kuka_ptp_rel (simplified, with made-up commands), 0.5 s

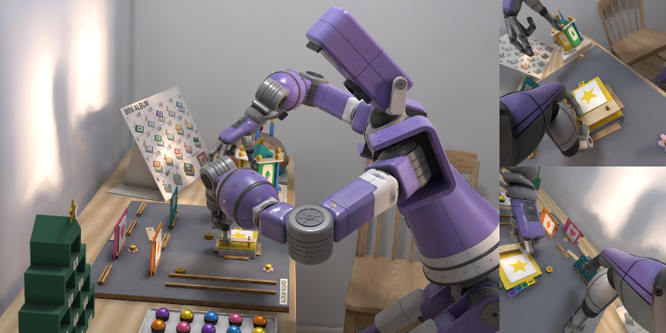R joints 136 54 -90 127 74 -70 53, 481 -104 172, 0 0 -100, 91 42 0, 96, tips 15 -12 123, 23 103 125, 6 106 126, -10 40 66. L joints 95 48 -61 105 96 -75 -35, 475 111 52, -6 4 -100, -7 100 5, 9, tips 18 -30 107, 19 -62 108, 7 -45 62, -10 -43 55. Torso joints 329. Base. Camera 365 1854 763, 4 -96 -28, -100 -5 6

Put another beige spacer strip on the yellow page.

L: PTP_REL {A1 -1.08, A2 0.12, A3 -0.41, A4 0.51, A5 -1.45, A6 1.10, A7 -0.81}
L: GRIP(0.0)
L: SET_thumb({thumb_x -0.2, thumb_y 2.5, thumb_z 1.5})
L: SET_index({index_x -0.2, index_y -2.4, index_z 1.5})
